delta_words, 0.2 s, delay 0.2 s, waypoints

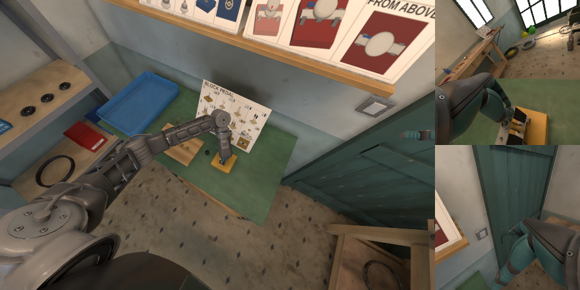R 415 233 134, 0 82 57, 100 0 -1, 96, tips 15 -12 123, 21 106 124, 4 106 125, -13 107 122. L 24 705 274, 0 100 0, -24 0 97, 0, tips 16 -38 123, 16 -57 124, 6 -45 63, -10 -43 56. Base. Head 31 64. Camera 845, 0 90 44, 100 0 0

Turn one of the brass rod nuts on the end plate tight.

R right 0 ccw 1 L right 1 near 1 ccw 12 open 1t500501500i500499500m500500500r500500500 B500499500
